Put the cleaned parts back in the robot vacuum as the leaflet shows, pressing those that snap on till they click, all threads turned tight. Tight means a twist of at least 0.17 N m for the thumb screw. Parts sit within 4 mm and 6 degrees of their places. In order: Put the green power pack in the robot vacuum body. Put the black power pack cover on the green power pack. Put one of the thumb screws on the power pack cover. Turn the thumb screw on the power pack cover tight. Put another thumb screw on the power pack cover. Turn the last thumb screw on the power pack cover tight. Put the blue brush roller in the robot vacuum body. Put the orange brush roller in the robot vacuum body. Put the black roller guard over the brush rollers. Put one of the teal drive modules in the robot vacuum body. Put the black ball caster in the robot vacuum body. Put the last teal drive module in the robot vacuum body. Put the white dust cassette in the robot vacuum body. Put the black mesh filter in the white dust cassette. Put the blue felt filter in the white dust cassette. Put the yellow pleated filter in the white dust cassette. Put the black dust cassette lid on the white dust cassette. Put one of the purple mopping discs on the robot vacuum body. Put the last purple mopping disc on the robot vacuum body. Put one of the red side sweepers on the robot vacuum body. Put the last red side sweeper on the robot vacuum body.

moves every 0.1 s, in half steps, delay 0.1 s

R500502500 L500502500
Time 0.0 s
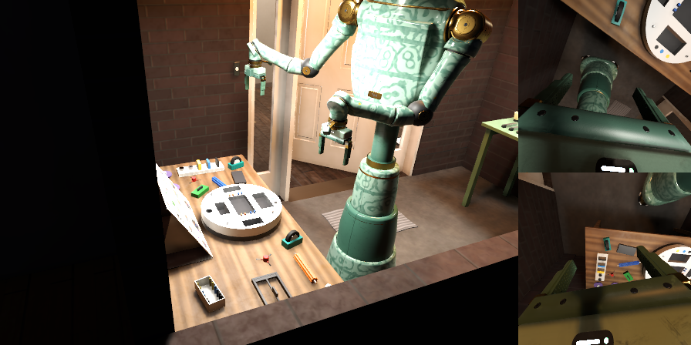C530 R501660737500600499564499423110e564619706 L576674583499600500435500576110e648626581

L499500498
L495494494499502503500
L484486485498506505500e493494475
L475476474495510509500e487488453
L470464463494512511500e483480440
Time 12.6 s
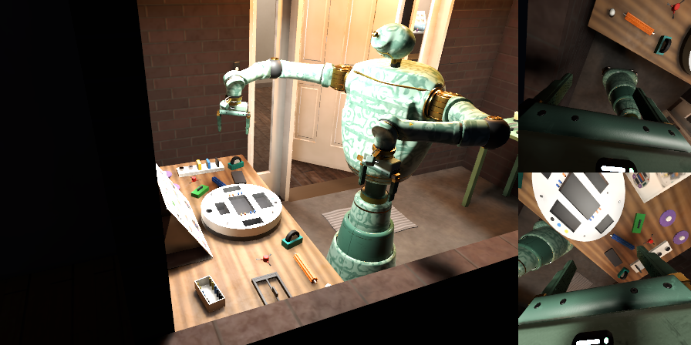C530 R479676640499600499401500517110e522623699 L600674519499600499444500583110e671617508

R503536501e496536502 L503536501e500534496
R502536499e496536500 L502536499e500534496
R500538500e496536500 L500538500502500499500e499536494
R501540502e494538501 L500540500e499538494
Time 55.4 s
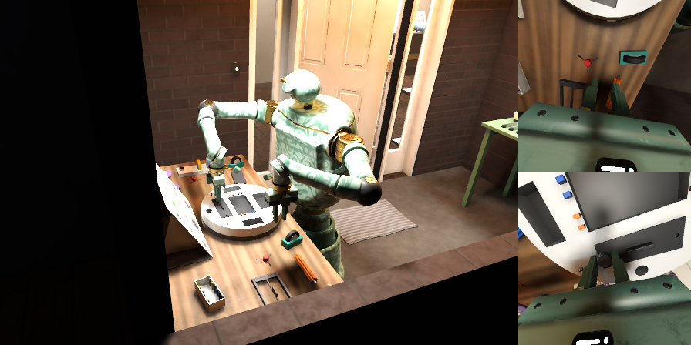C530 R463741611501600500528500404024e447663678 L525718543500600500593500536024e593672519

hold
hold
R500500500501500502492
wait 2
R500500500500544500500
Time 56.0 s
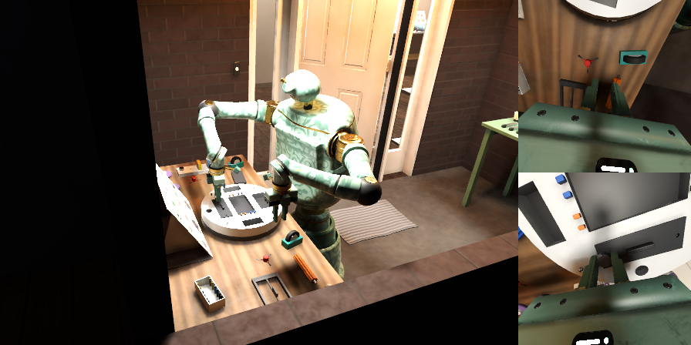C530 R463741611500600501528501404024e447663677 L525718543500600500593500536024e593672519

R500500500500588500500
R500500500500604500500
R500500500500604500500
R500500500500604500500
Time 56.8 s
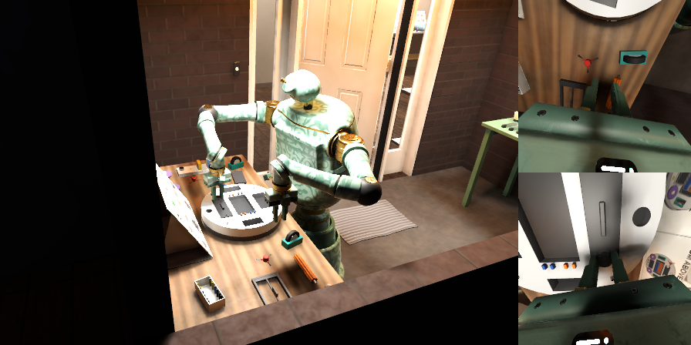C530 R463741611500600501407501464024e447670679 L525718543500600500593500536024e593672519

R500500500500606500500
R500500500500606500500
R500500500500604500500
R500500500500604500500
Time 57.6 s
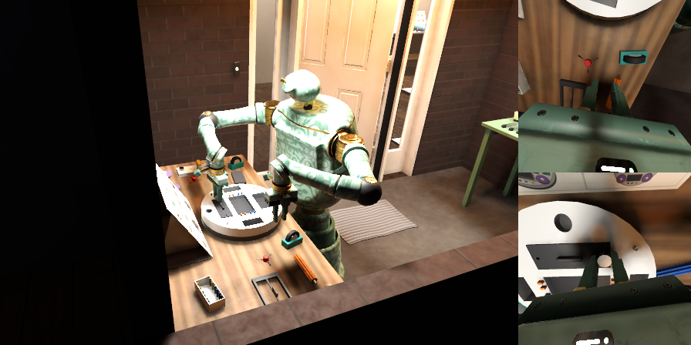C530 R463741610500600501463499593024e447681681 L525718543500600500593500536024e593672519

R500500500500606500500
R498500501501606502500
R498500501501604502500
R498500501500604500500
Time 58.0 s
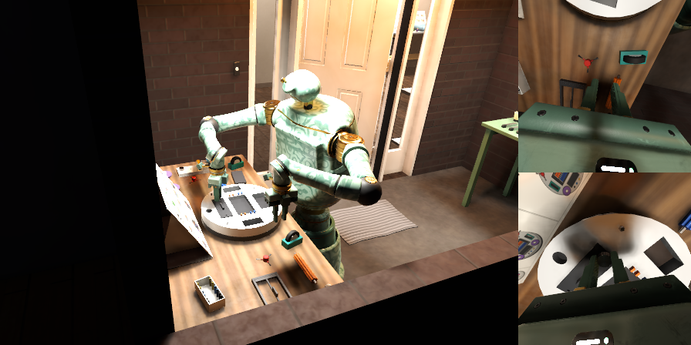C530 R463741610501600501540499592024e448686681 L525718543500600500593500536024e593672519

R498500501498604501500
R498500501501604502500
R498500501501606502500
R498500501498606501500
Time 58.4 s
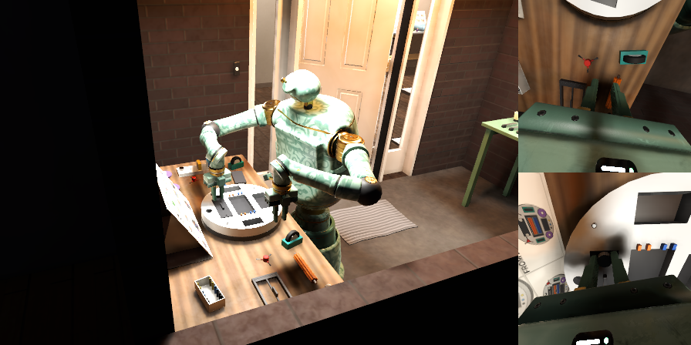C530 R463741610500600501593499537024e449692681 L525718543500600500593500536024e593672519

R498500501498598501500
R498500501500560500500
R498500501500522500500
hold
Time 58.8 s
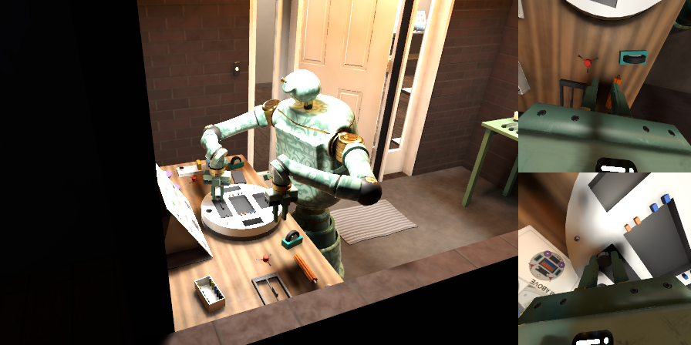C530 R463741610501600501600499491024e450696681 L525718543500600500593500536024e593672519

hold
R499500503500498500510
hold
hold
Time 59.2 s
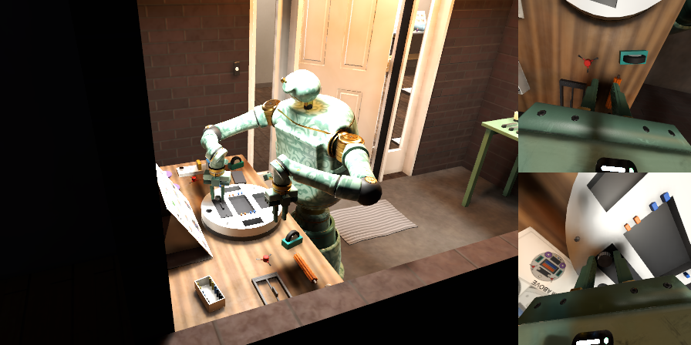C530 R462741611501600501600500490034e450696681 L525718543500600500593500536024e593672519

hold
R502502499
hold
hold
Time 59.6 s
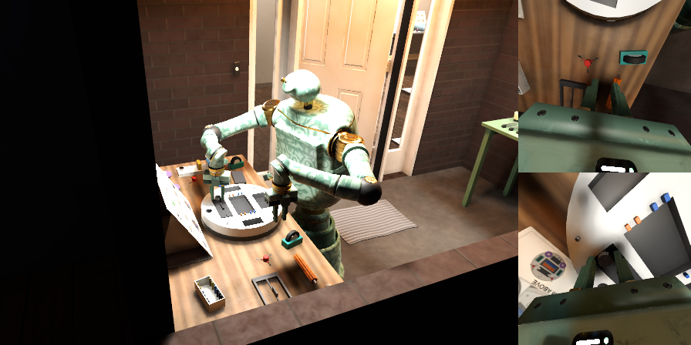C530 R463741610501600501600499491034e450696681 L525718543500600500593500536024e593672519

hold
R501502502500456500500
R501502502500412500500
R501500502500394500500
R502500499500394500500
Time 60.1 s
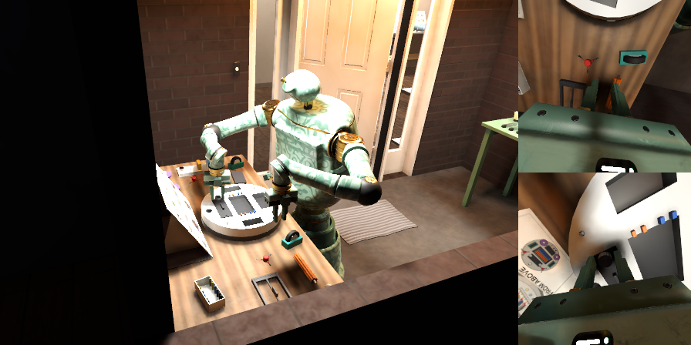C530 R463741611500600501595499532034e449691681 L525718543500600500593500536024e593672519

R502502499500394500500
R500502500500394500500
R501500502500392500500
R501500502500392500500
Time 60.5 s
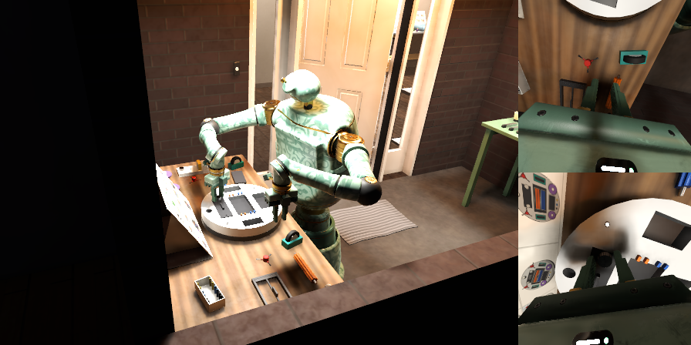C530 R463741610500600501543499590034e448685681 L525718543500600500593500536024e593672519

R503502501500394500500
R500502500500394500500
R500500500500394500500
R500500500499394498500
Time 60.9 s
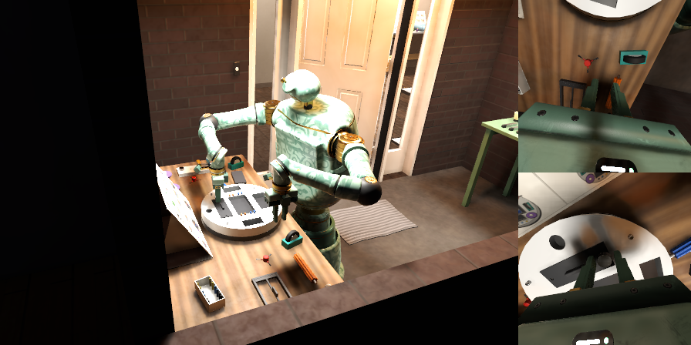C530 R463741610500600501466499594034e447679681 L525718543500600500593500536024e593672519

R503502501499394498500
R501502502500394500500
R500500500500394500500
R502500499500394500500
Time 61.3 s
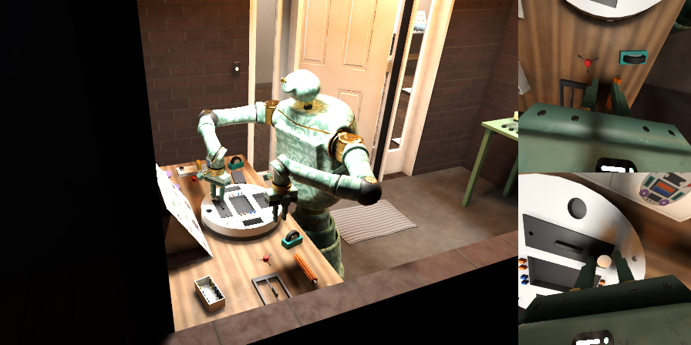C530 R463741611500600501409500542034e447674680 L525718543500600500593500536024e593672519

R502502499500394500500
R500502500500394500500
R501500502500394500500
R501500502500394500500
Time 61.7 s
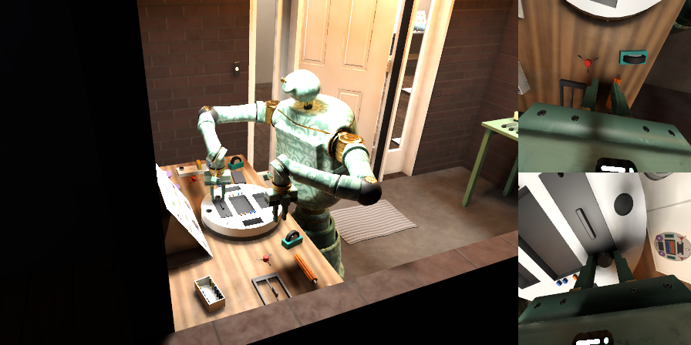C530 R463741610500600501407500464034e447669679 L525718543500600500593500536024e593672519

R501502502500392500500
R500502500500394500500
R500500500500394500500
R501500502500392500500
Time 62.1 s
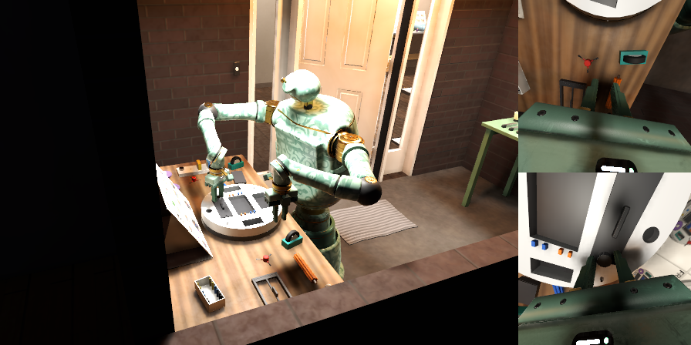C530 R463741610500600500460500408034e447665678 L525718543500600500593500536024e593672519

R502502499500394500500
R502502499500400500500
R500500500500438500500
R501502502500478500500
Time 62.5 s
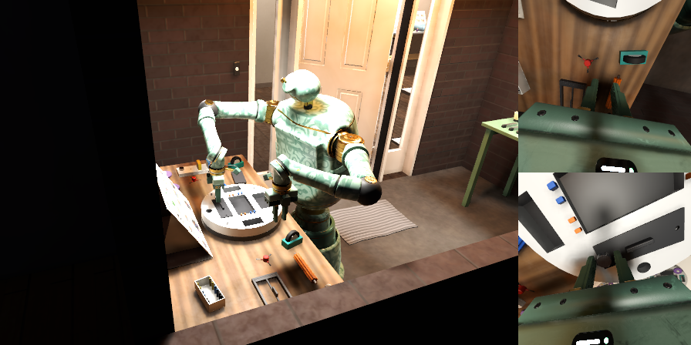C530 R463741610500600500532500405034e448662677 L525718543500600500593500536024e593672519

R501502502
hold
R500500500500500500492
hold
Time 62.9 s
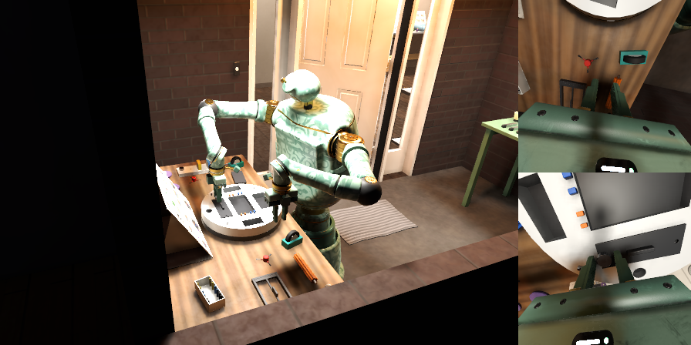C530 R463741610500600500536500407034e448662677 L525718543500600500593500536024e593672519

hold
R501502502500500500492
hold
hold
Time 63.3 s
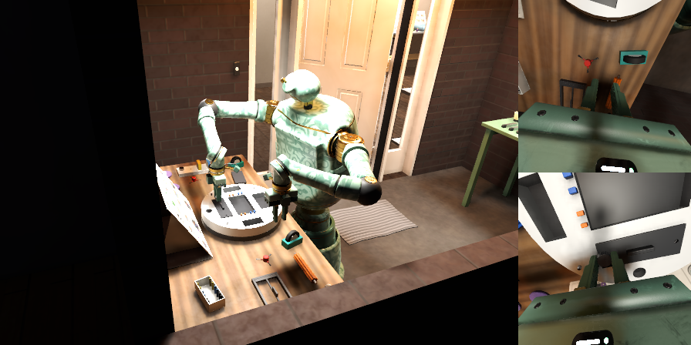C530 R463741610500600500536500407024e448662677 L525718543500600500593500536024e593672519

hold
R503502501500500500492
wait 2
R503502501500546500500
R503502501500590500500
R503502501500608500500
R502502499500610500500e496524506
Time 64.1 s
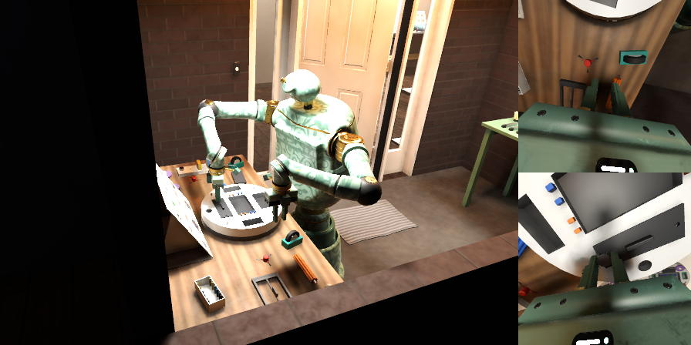C530 R463741611500600500495500400024e447664678 L525718543500600500593500536024e593672519

R502502499500610500500
R502502499500610500500
R502502499500610500500
R502502499499610498500
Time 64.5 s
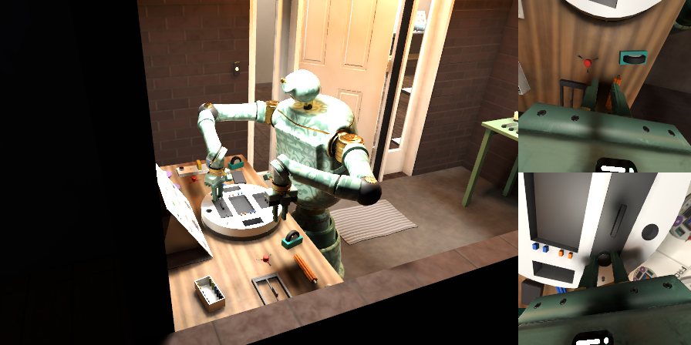C530 R463741611500600501424500435024e447669679 L525718543500600500593500536024e593672519

R502502499497610499500
R500502500498610501500
R500502500500610500500
R499502498500610500500
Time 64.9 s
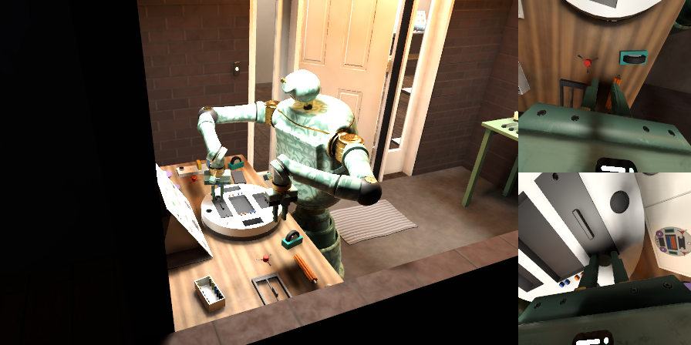C530 R463741611500600501401500511024e446674680 L525718543500600500593500536024e593672519

R499502498500610500500
R499502498498610501500
R499502498498610501500
R497502499500608500500
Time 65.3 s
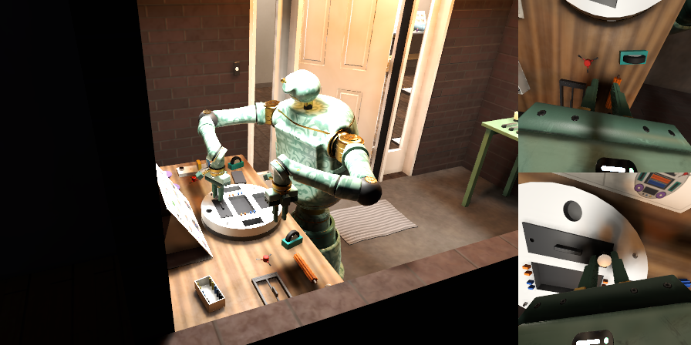C530 R463741611500600501440500580024e447679681 L525718543500600500593500536024e593672519

R498502501500608500500
R498502501498608501500
R498502501501610502500
R498502501501610502500
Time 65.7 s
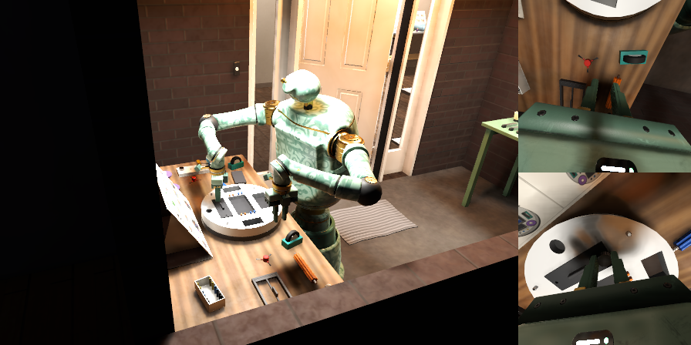C530 R463741610501600501516499599024e447684681 L525718543500600500593500536024e593672519

R498502501500608500500
R498502501500610500500
R498502501500610500500
R498502501500608500500
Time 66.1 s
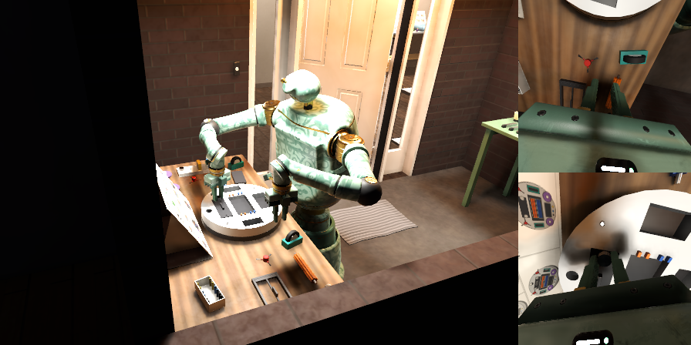C530 R463741610501600501583499555024e449690681 L525718543500600500593500536024e593672519

R499502503501608502500
R499502503501602502500
R499502503498564501500
R499502503498524501500
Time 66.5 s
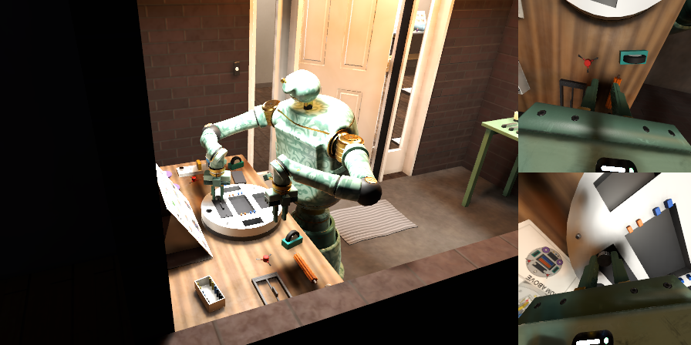C530 R463741610501600501599500484024e450696681 L525719543500600500593500536024e593672519

hold
hold
R499502503500498500510
hold
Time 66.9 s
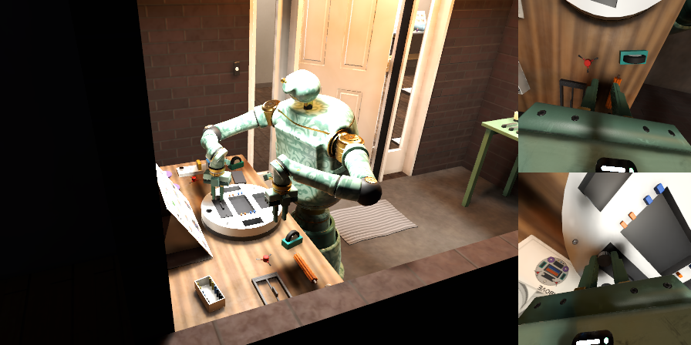C530 R463741610500600500598500479024e450696681 L525718543500600500593500536024e593672519

hold
hold
hold
hold
R502502499501454502500
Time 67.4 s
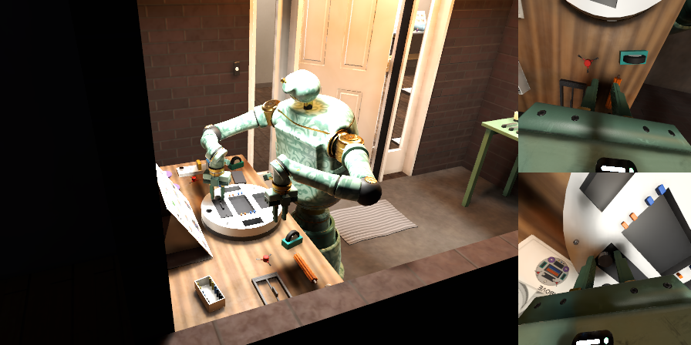C530 R463741611500600500598500480034e450696681 L525718543500600500593500536024e593672519

R502502499501410502500
R501500502502392499500e494476501
R501500502502390499500
R501502502500390500500
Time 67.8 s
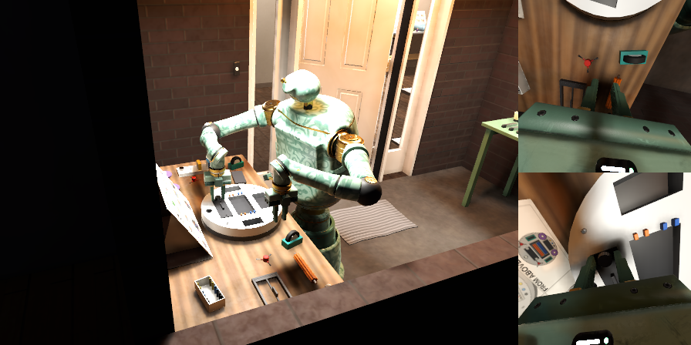C530 R463741610500600501591500542034e449691681 L525718543500600500593500536024e593672519

R500502500500390500500
R502500499500390500500
R503500501500390500500
R501502502500390500500
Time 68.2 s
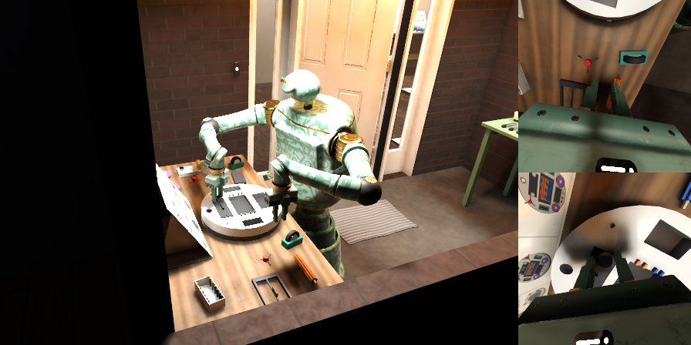C530 R463741610500600501531500595034e447684681 L525718543500600500593500536024e593672519

R500502500500390500500
R500500500500390500500
R501500502500390500500
R501500502500390500500
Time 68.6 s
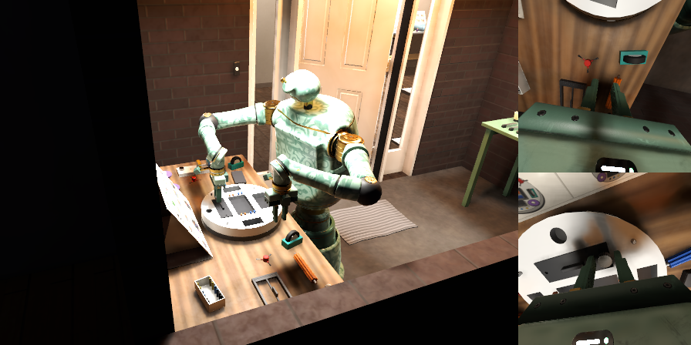C530 R463741610500600500451500587034e447678681 L525718543500600500593500536024e593672519

R500502500500392500500
R500502500500392500500
R500502500502390499500
R502500499500390500500
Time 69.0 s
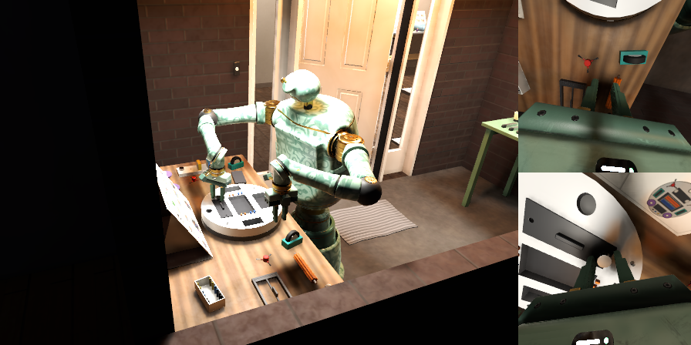C530 R463741610500600500403500525034e447673680 L525718543500600500593500536024e593672519

R502500499500390500500
R501502502500390500500
R501502502500390500500
R501500502500390500500
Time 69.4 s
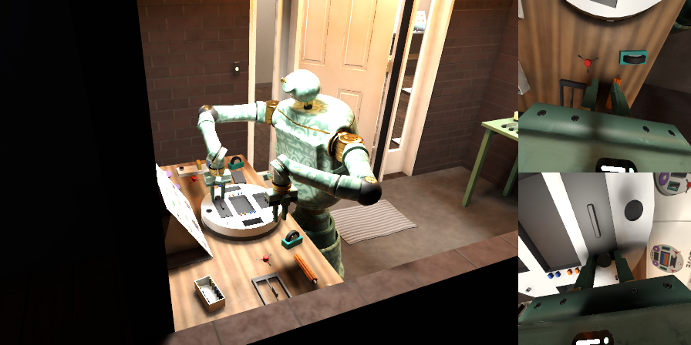C530 R463741610500600501416500445034e447668679 L525718543500600500593500536024e593672519

R500500500500390500500
R500502500500390500500
R501502502500390500500
R503500501500390500500
